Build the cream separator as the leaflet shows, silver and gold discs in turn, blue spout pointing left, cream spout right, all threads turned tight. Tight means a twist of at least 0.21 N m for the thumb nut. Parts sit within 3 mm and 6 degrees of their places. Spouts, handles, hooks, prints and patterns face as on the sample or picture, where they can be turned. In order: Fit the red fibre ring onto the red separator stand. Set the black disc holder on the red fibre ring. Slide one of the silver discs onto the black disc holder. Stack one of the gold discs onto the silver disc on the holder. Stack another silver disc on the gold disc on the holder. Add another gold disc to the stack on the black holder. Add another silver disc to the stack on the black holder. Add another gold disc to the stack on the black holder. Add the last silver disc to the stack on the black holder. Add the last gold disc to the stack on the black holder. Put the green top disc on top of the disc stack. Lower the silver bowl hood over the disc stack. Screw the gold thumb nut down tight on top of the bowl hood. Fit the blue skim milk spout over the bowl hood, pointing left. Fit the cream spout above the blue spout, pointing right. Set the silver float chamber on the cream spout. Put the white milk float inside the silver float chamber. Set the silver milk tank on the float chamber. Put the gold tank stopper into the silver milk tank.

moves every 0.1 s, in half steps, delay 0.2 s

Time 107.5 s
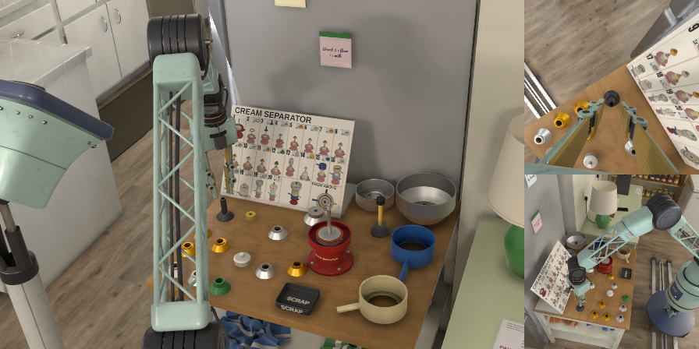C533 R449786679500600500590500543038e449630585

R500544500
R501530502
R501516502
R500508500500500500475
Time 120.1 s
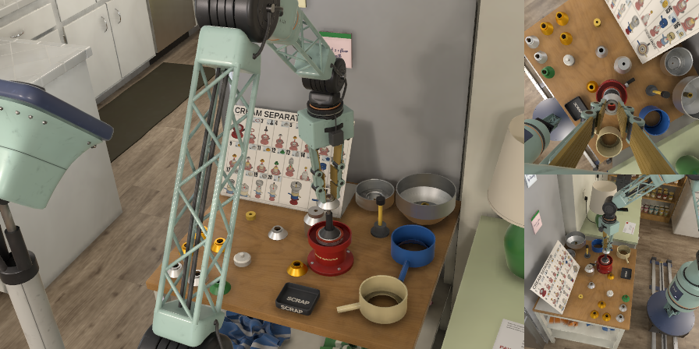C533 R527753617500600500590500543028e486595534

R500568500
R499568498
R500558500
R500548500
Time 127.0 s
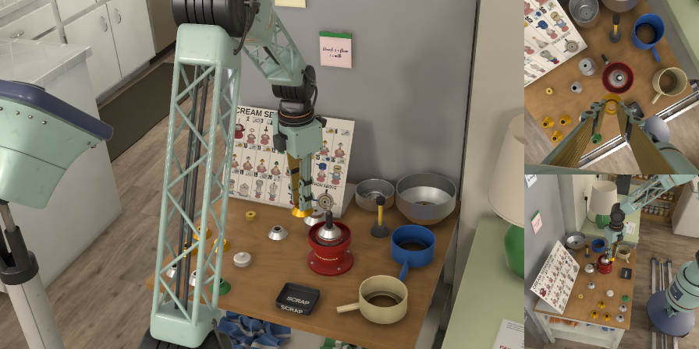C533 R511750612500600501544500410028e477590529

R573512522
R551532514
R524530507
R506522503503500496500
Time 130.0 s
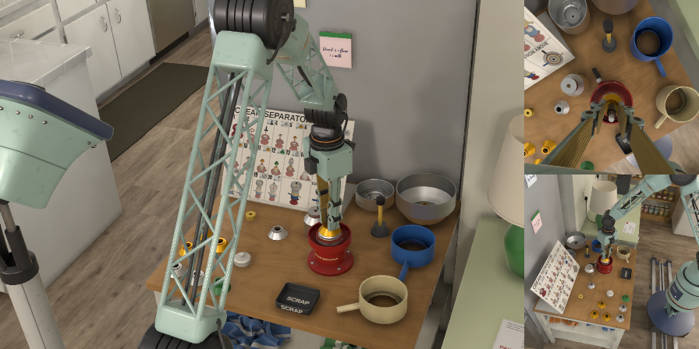C533 R527775617500600500544500410028e492603546

hold
R500494500
R500486500
R498458501
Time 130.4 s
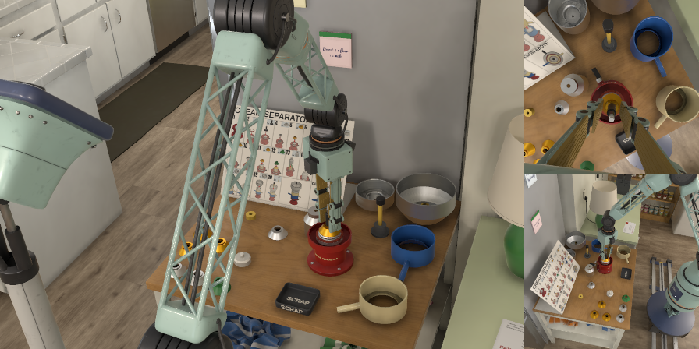C533 R527775617500600500544500410043e492603546

R498430501500500500503
R498400501
R497386504
R486396512
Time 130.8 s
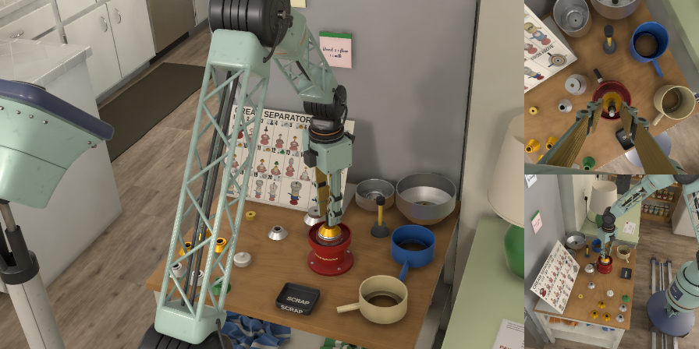C533 R527767617500600500544500410043e490600541

R474420523
R457464542
R443504554
R432546564
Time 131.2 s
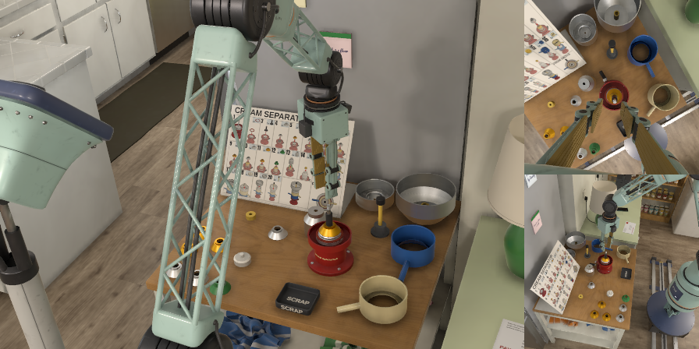C533 R525747619500600501544501410046e484593532

R430572565
R432588564
R435596560
R439600556
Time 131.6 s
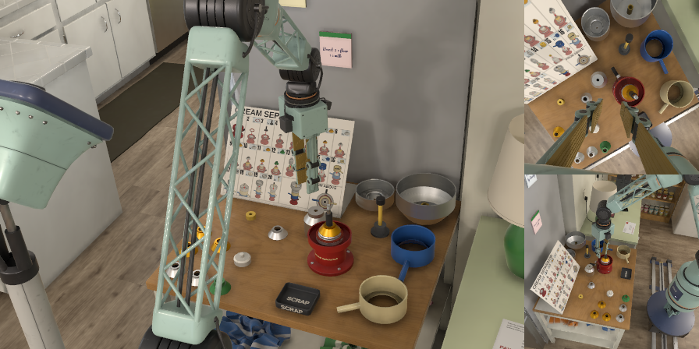C533 R512753631501600499544499410046e479598542

R442602552
R445604550
R449606548
R457596539
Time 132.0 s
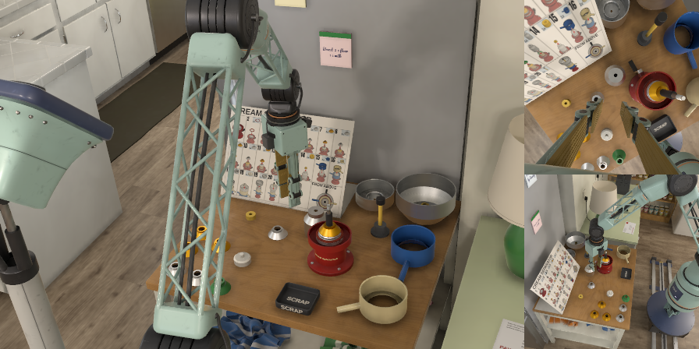C533 R500772643501600498544498410046e476609559

R468580529
R482558517
R492542506
R497522499
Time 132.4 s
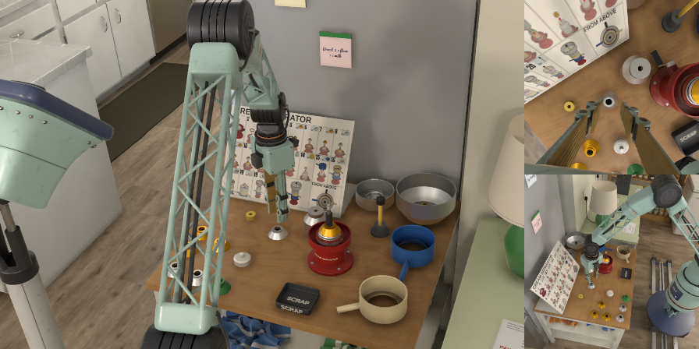C533 R491791651501600498544498410046e474620573

R500512500
hold
hold
hold
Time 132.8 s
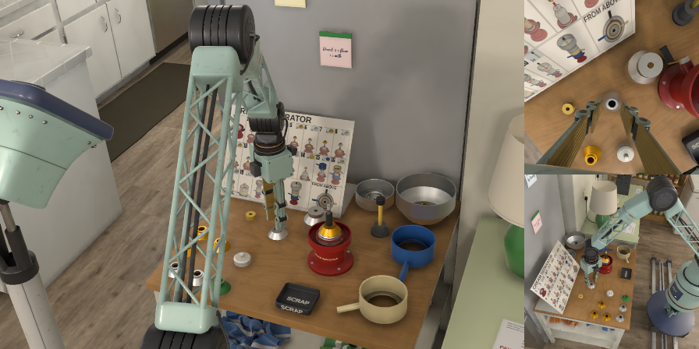C533 R490797652500600500544500410046e474623576

R500506500
R499516498
R499526498
R500526500
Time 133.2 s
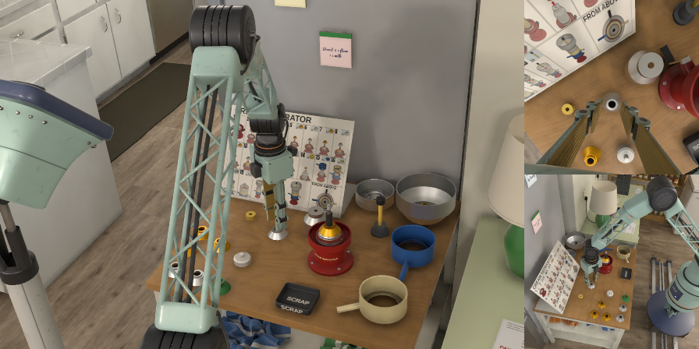C533 R490798652500600500544500410046e474624576

R501520502
R500510500500500500478
hold
hold
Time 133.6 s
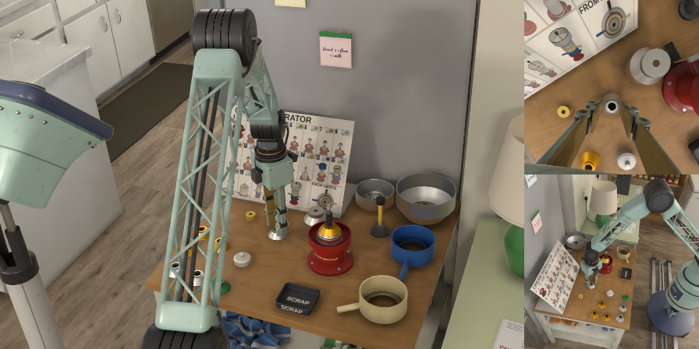C533 R490803652500600500544500410046e475626579

hold
hold
hold
R500500500500500500494
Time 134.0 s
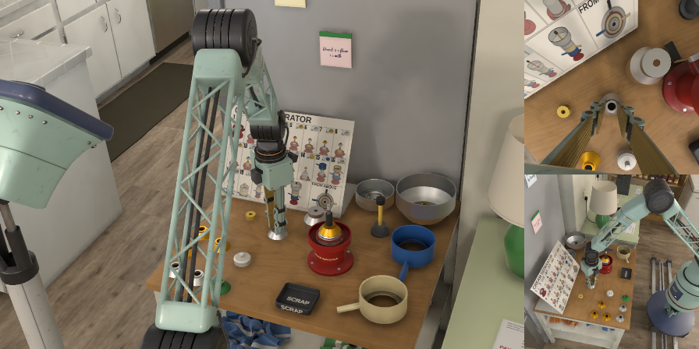C533 R490803652500600500544500410029e475626579

R500492500
R502478499
R503444496
R508412494
R517384484
R526378477
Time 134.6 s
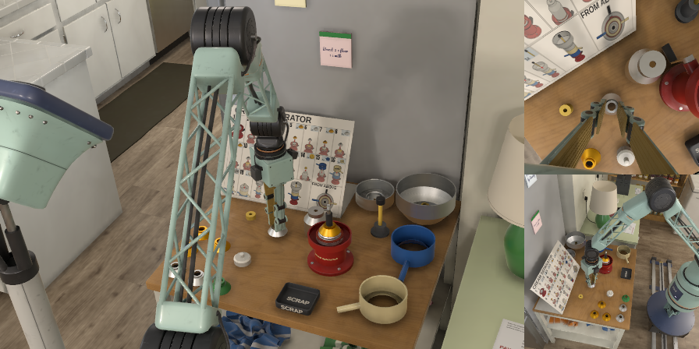C533 R490798651500600500544500410029e474623576

R536378465
R545380457
R556388447
R564396441
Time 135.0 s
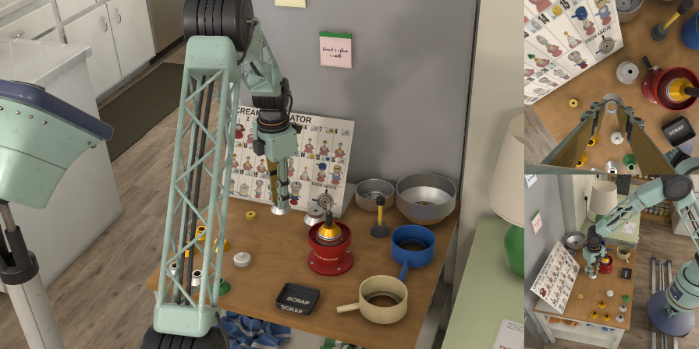C533 R495774647500600501544501410029e474610561

R573408433
R579420428
R585438422
R586460420
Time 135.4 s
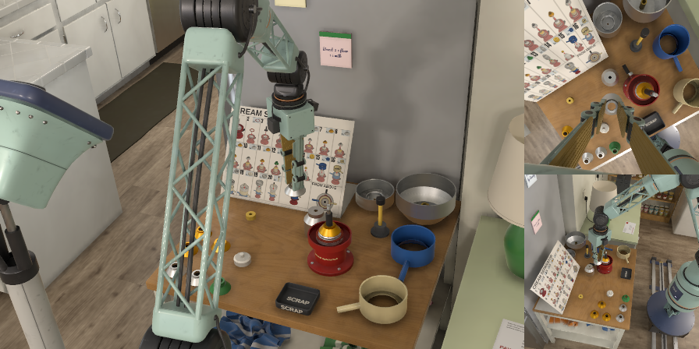C533 R507752635500600502544502410029e477598543

R573494433
R551524452
R527540474
R510536490
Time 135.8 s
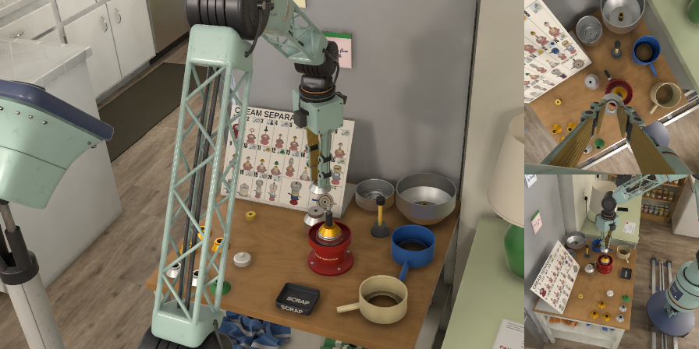C533 R524743620499600502544502410029e483592530

R501524497
R500512500
R500504500
hold
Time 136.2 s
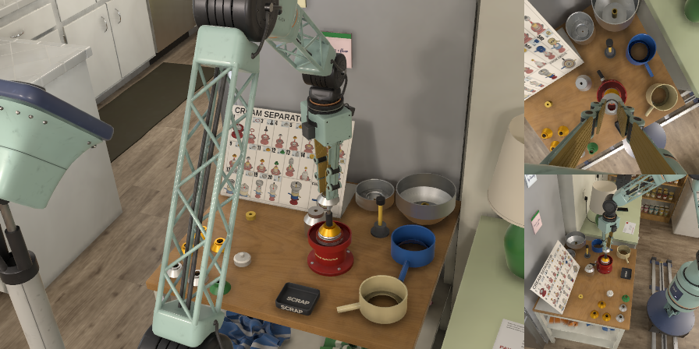C533 R527750617500600500544500410029e485594533

hold
hold
R500506500
R500512500
R500528500
